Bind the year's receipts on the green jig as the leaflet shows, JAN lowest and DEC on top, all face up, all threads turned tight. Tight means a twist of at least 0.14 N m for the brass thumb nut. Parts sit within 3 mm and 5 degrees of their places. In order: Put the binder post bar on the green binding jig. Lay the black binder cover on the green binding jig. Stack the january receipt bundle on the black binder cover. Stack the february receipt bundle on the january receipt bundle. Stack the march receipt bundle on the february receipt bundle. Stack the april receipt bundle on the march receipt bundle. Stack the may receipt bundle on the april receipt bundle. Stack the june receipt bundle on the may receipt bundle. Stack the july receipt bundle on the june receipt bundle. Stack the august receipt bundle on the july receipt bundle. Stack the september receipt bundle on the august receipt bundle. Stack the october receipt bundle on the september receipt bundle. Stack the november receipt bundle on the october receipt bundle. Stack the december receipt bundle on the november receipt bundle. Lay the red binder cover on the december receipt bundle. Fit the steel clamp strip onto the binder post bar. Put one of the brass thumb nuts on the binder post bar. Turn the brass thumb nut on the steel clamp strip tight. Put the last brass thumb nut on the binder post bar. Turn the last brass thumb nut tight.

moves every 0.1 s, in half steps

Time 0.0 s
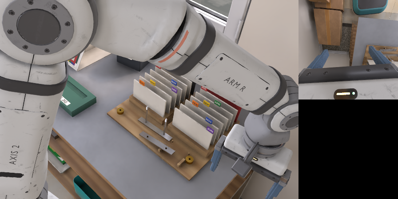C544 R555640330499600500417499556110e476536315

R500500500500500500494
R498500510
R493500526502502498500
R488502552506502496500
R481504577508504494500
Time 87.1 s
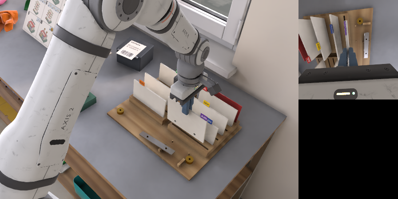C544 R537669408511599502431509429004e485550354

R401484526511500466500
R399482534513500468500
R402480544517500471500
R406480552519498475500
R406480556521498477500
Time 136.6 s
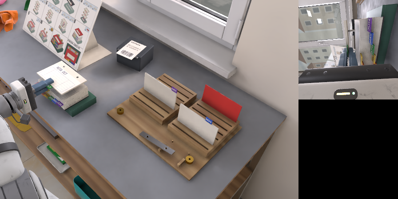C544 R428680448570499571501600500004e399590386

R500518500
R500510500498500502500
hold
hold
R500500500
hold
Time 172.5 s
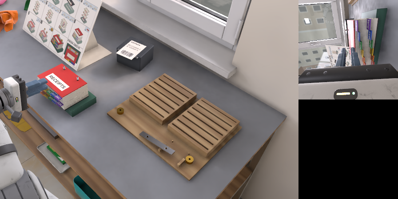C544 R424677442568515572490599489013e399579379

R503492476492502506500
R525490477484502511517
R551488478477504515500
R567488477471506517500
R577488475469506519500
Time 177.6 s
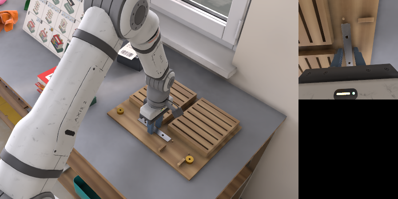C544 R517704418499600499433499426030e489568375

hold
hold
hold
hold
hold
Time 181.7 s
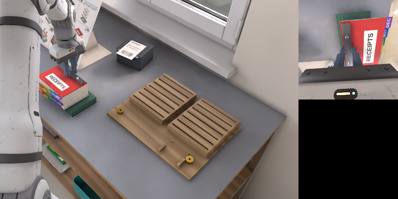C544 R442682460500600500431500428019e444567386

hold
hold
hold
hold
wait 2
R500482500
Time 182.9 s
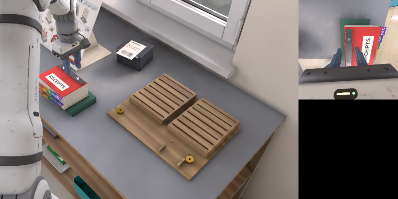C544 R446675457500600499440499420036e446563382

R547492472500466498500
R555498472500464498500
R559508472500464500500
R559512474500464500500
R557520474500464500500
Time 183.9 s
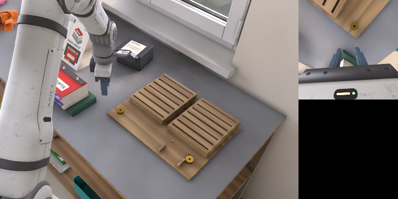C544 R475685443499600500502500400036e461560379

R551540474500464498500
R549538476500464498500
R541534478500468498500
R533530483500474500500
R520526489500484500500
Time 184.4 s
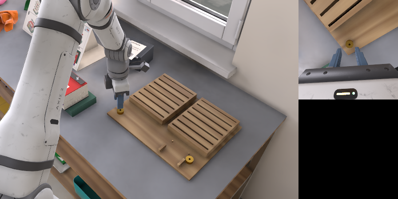C544 R486695437500600499530500405036e468564380

R512522494500490500500
R504512498
R502504500
hold
hold
R500512500
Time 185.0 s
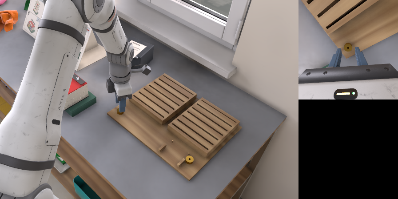C544 R487697437500600499533500406036e470566382

R500526500
R500532500
R500528500
R500516498
hold
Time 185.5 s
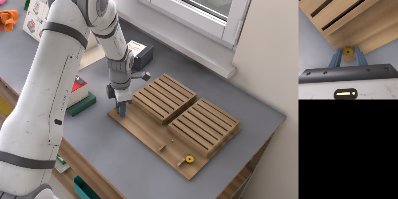C544 R487704437500600499533500406036e471570385

hold
R498498500500500498464
hold
R500500500500500500500
hold
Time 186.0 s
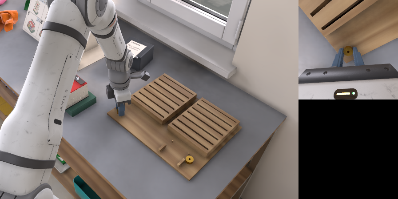C544 R487704437500600499533499406025e470570385

hold
hold
R500480500
R498460502500498500500
R486446509500490500500
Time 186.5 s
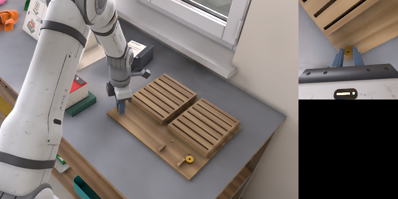C544 R487700437500600499533499406024e470567383

R471446517500480500500
R457446524500472500500
R447448530500466500500
R441450534500462500500
R437452538500460500500
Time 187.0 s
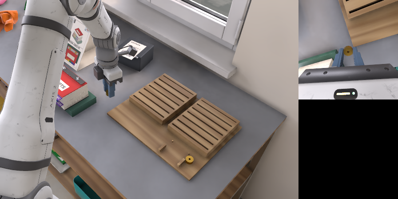C544 R475686444501600500557499418024e462561379

R435456538500460500500
R433460538500462500500
R433466538500462500500
R433470538500462502500
R433476538500462502500
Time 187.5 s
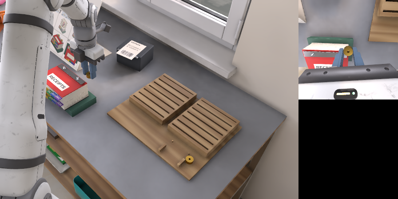C544 R458676454501600500583499444024e452561380

R431482539500462500500
R429488539500460500500
R431492539500462500500
R439496534500466500500
R449500528500470500500
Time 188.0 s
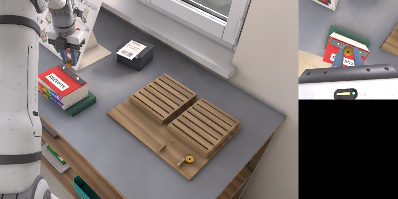C544 R440673464501600499597499475024e443566385

R463506521500476502500
R476512513500484502500
R490516506
R496516502
R500510500
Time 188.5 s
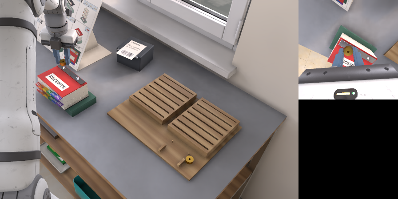C544 R434676467500600499599500488024e441570388

hold
hold
hold
R500500500
R500504500
R500510498
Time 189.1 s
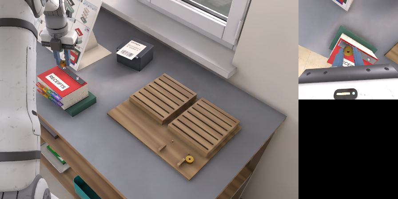C544 R434677467500600499599500487024e441570388

R500514498500498500500
R500514500
R500510500
hold
R500502500
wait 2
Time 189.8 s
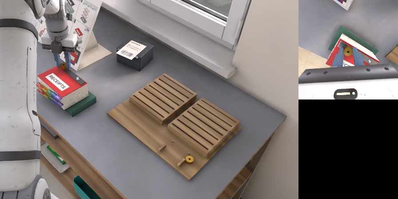C544 R434679467500600499599500488024e441571389

R500502500500534500500
R500502500500568500500
R500502500500590500500
R500502500500602500500
R500502500500608500500
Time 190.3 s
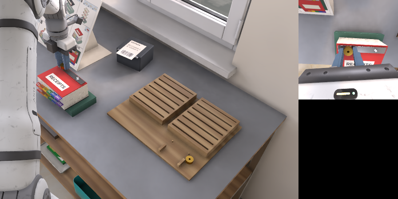C544 R434679467500600499575499434024e441571389

R500502500500608500500
R500502500500608500500
R500502500500608500500
R500502500500608500500
R500502500500608500500
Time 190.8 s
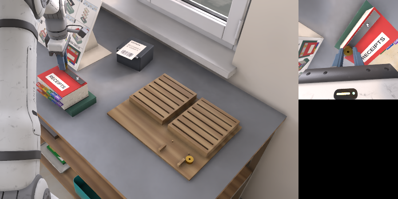C544 R434679467500600499486499401024e440572389

R500502500500606500500
R500502500502606500500
R500502500502608500500
R500502500500608500500
R500502500500608500500
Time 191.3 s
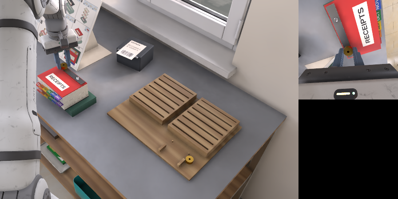C544 R434679468500600499410500457024e440572389

R500502500500608500500
R500502500500606500500
R500502500500606500500
R500502498500608500500
R500502498500608500500
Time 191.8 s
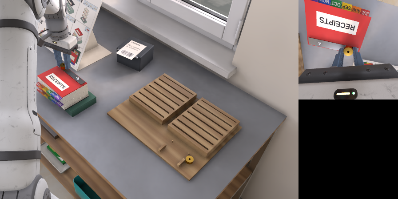C544 R434679468500600499415501552024e441572389

R500502498500608500500
R500502500500608500500
R500502500500606500500
R500502498500606500500
R500502498500608500500
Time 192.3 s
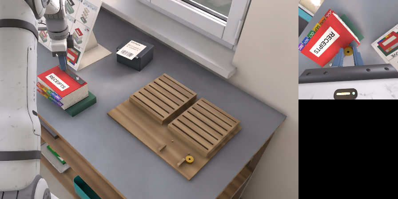C544 R434679467500600499496501600024e441571389

R500502500500608500500
R500502500500608500500
R498502500500608500500
R498502500502608500500
R498502500502600500510
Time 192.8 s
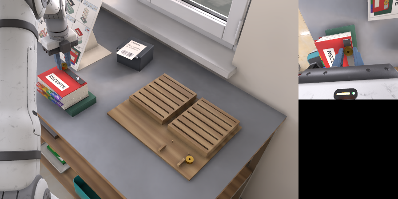C544 R434679467500600499582500558024e441571389

R500502500500568500508
R500502500500526500500
R500500500500474500500
R500498500500434500500
R500498500500406500500
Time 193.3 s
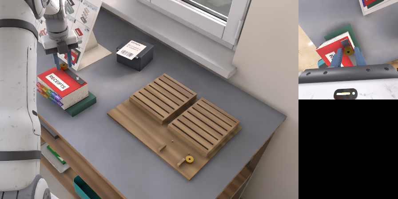C544 R434680467500600499586500552032e441571389

R500500500500394500500
R500500500500388500500
R500500500500388500500
R500500500500388500500
R500498500500388500500
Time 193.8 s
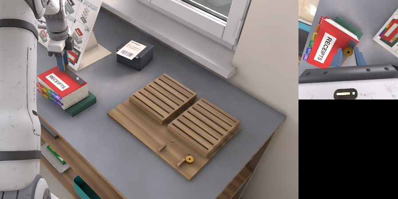C544 R434680467500600500502500600032e441571389

R500498500500386500500
R500498500500386500500
R500500500500388500500
R500500500500388498500
R500500500500388498500
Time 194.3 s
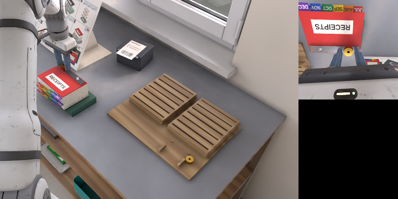C544 R434680467500600500415500552032e441571389

R498500500500388500500
R500498500498388500500
R500498500498386500500
R500500500500386500500
R500500498500388500500
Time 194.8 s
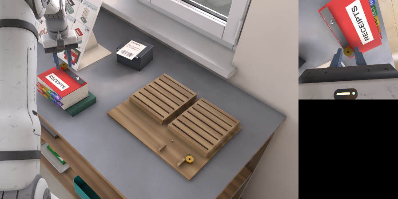C544 R434680467500600499412500453032e441572389

R500500498500388500500
R500500500500388500500
R500500500500388500500
R500498500500388500500
R500498500500386500500
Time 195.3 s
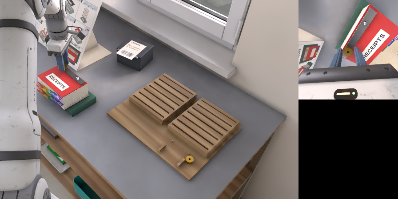C544 R434680467500600499495499400032e441572389

R500498500500386500500
R500500500500388500500
R500500500502388500500
R500500500502388500500
R500498498500392500490
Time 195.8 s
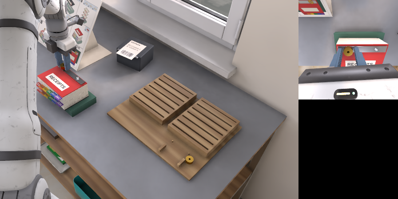C544 R434680467500600500584500445032e441571389

R500500500500416500500
R500500500500446500500
R500500500500474500500
hold
hold
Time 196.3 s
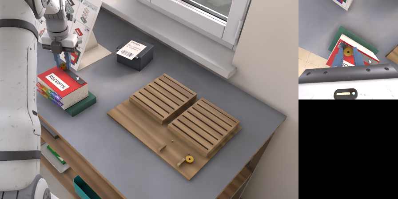C544 R434680467500600499599500487025e441571389

R500498500500500500497
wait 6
R500496500500532500500
R500496500500568500500
R500498500500590500500
R500498500500600500500
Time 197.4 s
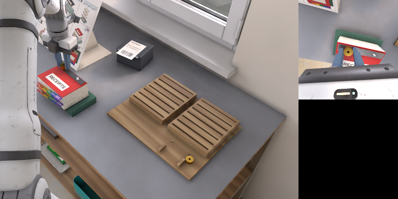C544 R434680467500600499586500449025e441571389

R500498500500606500500
R500498500500608500500
R500498500500608500500
R500498500500608500500
R500498500500608500500
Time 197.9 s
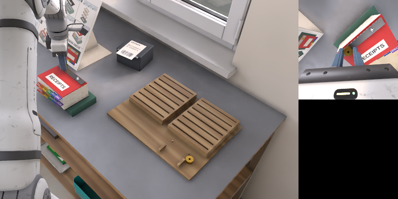C544 R434680467500600499505499400025e441571389

R500498500500606500500
R500498500500606500500
R500498500500608500500
R500498500500608500500
R500498500500606500500
